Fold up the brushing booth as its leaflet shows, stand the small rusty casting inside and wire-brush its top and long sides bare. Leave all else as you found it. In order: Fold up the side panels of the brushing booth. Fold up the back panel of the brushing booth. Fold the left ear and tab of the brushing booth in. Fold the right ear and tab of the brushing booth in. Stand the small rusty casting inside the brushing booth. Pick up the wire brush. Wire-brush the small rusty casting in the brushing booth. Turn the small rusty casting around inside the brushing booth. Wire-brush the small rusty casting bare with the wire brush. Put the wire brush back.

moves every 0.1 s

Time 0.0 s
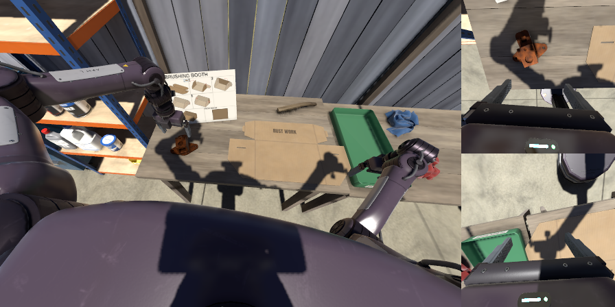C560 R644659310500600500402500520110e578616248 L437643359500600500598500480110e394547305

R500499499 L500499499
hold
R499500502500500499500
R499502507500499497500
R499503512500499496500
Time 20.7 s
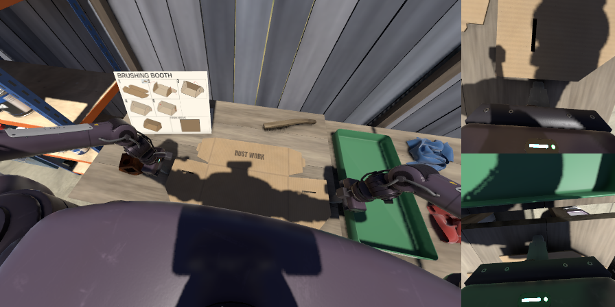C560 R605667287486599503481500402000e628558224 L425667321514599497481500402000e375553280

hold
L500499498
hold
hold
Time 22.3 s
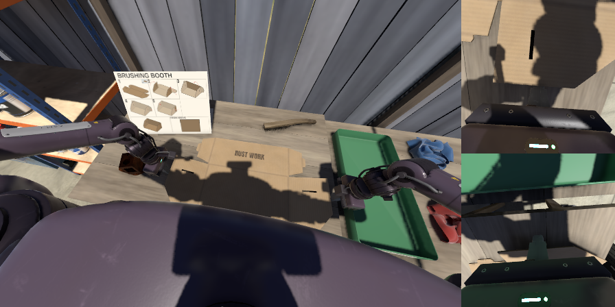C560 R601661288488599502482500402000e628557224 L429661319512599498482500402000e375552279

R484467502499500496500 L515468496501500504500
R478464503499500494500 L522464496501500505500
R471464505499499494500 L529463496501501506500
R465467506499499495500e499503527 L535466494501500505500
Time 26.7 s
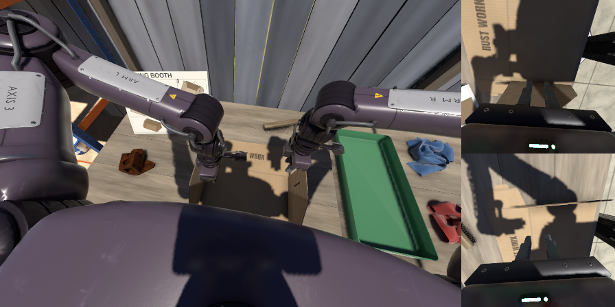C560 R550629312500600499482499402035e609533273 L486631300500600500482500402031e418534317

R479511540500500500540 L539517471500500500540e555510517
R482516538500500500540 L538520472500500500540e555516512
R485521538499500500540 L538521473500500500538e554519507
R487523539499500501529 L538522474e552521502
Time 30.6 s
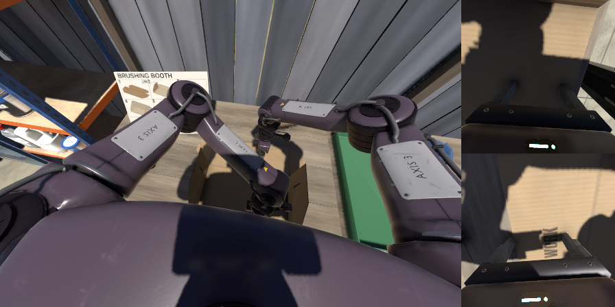C560 R536669347500600495482495402101e571559298 L523669276500600500482500402090e474563315

R499500496499500501500
R499499495
R499499494
R499495494
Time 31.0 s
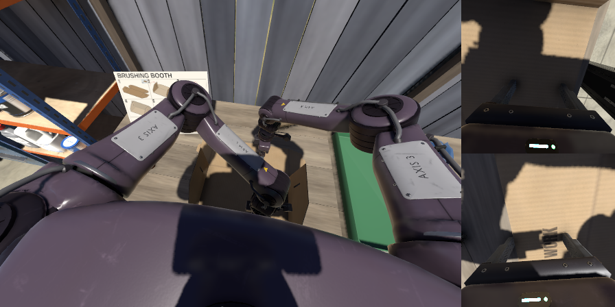C560 R536669347499600495482495402102e572558298 L523669275500600500482500402090e474563315

R499491494
R499486493
R498481492
R498476490
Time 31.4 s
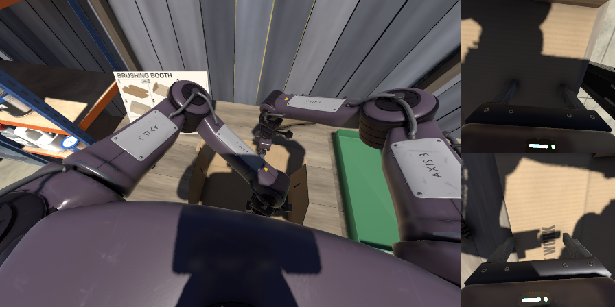C560 R536663346499600496482495402102e574555297 L523669275500600500482500402090e474563315

R498474488
R497473485
R497473483
R497477483e507486497
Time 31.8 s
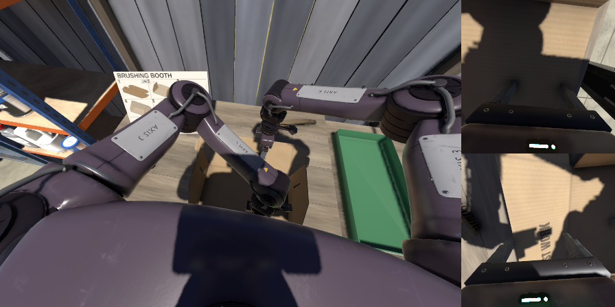C560 R535650342499600496482496402102e580548296 L523669275500600500482500402090e474563315

R497484485e504490498
R499497492e499497501
R500510500e492506504
R501520504
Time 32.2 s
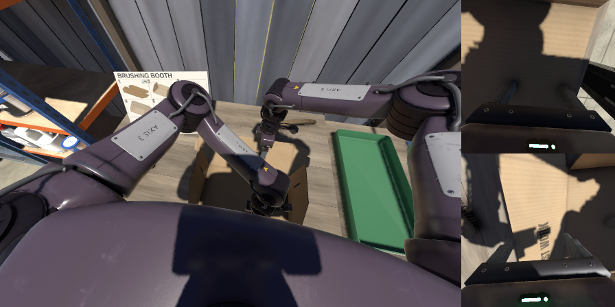C560 R535651343499600496482496402102e580545296 L523669275500600500482500402090e474563315

R501524506
R501520506
R501516506
R501516506
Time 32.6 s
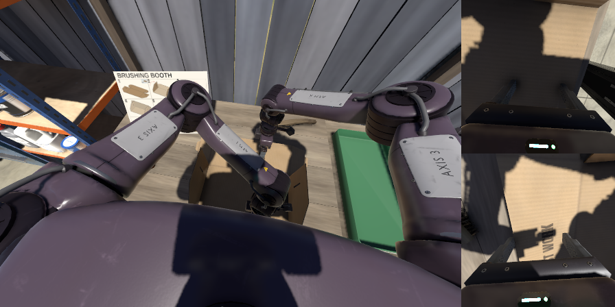C560 R536658346499600494482494402100e575551298 L523669275500600500482500402090e474563315

R501518505
R501517501
R500513497
R499503494
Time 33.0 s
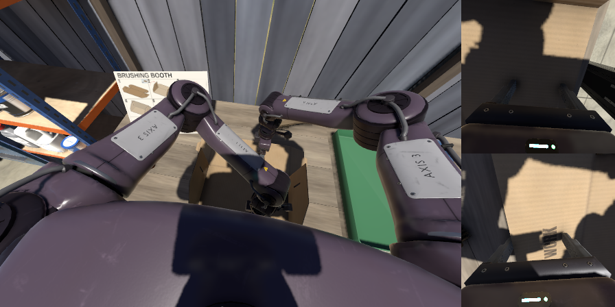C560 R536666347499600494482494402101e572556298 L523669276500600500482500402090e474563315

R499492492
R499481489
R498473487499500500460
R498464484499500500460
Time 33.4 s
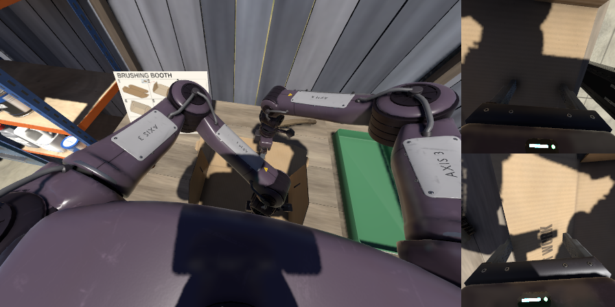C560 R535656343499600495482495402101e577552297 L523669275500600500482500402090e474563315

R497458481500500500460e515473494
R496457475500499500460
R495461467501499500460
R494471460502500499460
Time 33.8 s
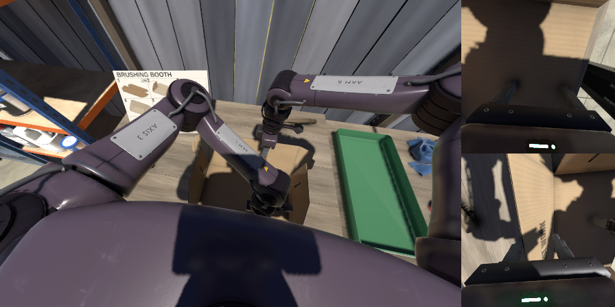C560 R534639335499600497482497402060e586539293 L523668275500600500482500402090e474562315

R494481460503500499461
R495491466
R496496476500500500470
R498499487
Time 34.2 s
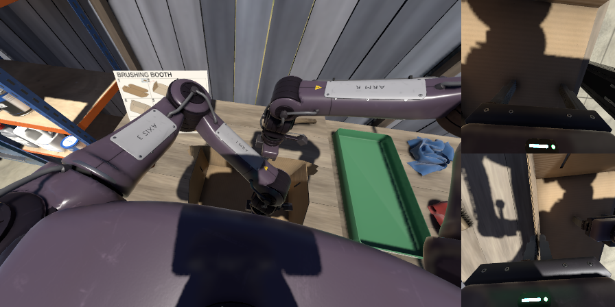C560 R531633321500600501482501402003e592537290 L523668276500600500482500402090e474562316

hold
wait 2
R500503498
R500506498
hold
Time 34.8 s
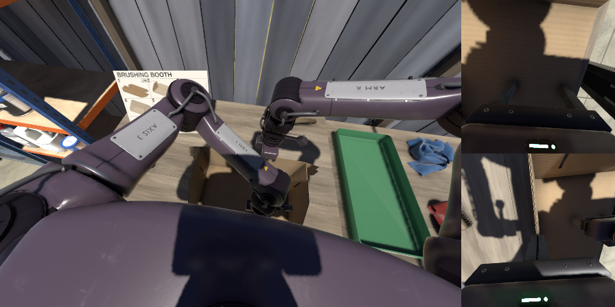C560 R531634321500600501482501402002e592537290 L523668276500600500482500402090e474562316

hold
L500503500500500500470
L499495500500500500460
L495483503500500500460e493486505
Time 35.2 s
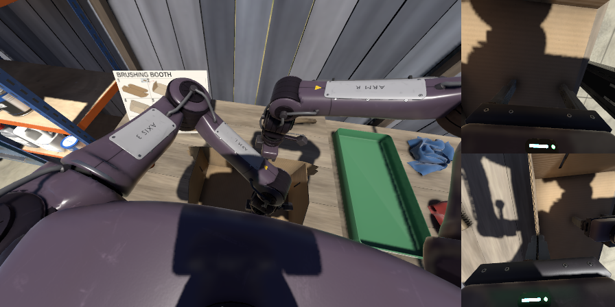C560 R531633321500600500482500402002e591537290 L523667276500600500482500402090e473562316

L489473506500500500460e487479508
L482468512e476475512
L476465516500500500460e469473512
L474463519500500500460e464472511
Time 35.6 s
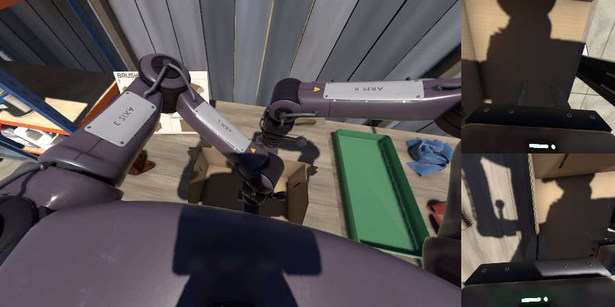C560 R531634320500600500482501402002e591537290 L515655281500600500482500402050e463552320

L473464519500500500468e460473508
L473464519e458473505
L473464519e458472501
L473465520e458472497
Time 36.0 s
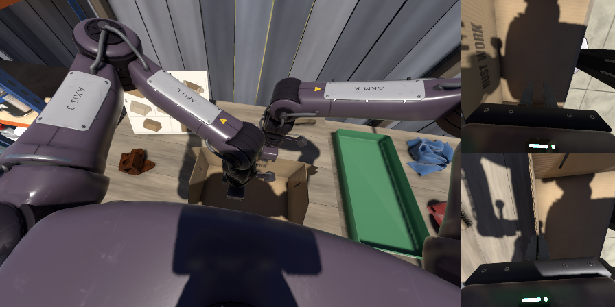C560 R531634320500600500482500402002e591537290 L502636291500600500482500402018e445539323

L472468521e459468492
L469476523e457470488
L466483526e454481486
L464489529e453492485
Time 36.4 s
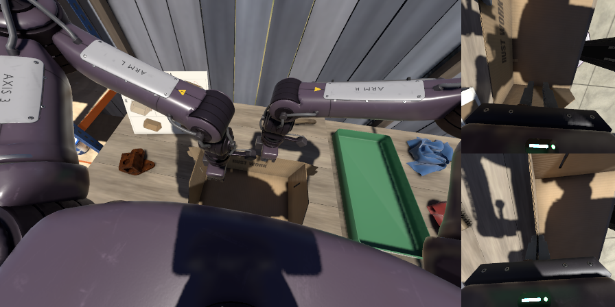C560 R531634320500600500482501402002e592537290 L488626303500600500482500402018e425527318

L463493531e455497483
L463494531
L463494531
L463495531
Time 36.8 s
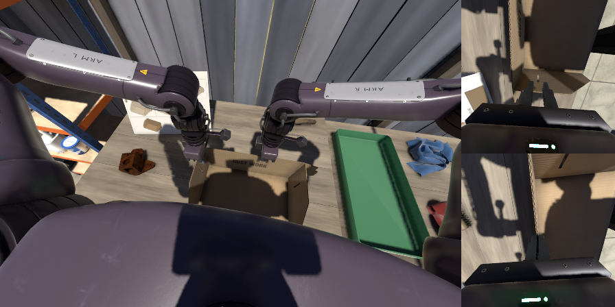C560 R531634320500600500482500402002e592537290 L474624315500600500482500402018e405527309

L464498531
L464504530e479505485
L466510529
L471511525
